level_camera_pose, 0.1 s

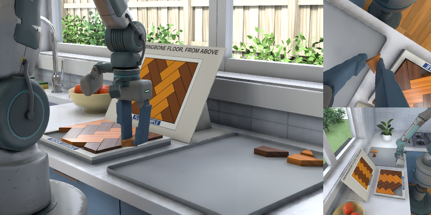R -83 313 1143, 1 100 -1, -81 1 59, 26. Base. Camera 379, 0 20 98, 100 1 0
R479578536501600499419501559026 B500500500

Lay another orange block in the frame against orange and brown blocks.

R469578542499600499401499515023
